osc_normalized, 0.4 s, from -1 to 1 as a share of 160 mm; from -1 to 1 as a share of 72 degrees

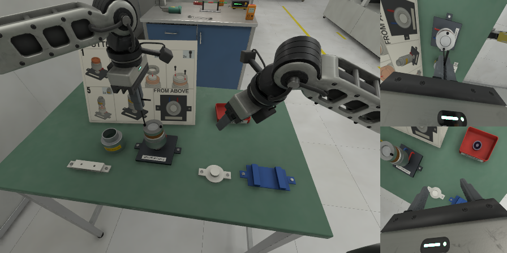R 412 -195 181, 40 15 -91, 37 -93 1, 78. L 501 42 199, 1 1 -100, -94 35 0, 3. Base. Head -12 47. Camera 118 -17 499, 67 -14 -73, -21 -98 0

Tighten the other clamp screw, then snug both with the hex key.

[0.000, 0.000, 0.000, 0.000, 0.000, 0.000, -0.41, -0.002, -0.005, -0.001, 0.002, 0.002, 0.703, 1.00, 0.000, 0.000, 0.000, 0.000, 0.000]
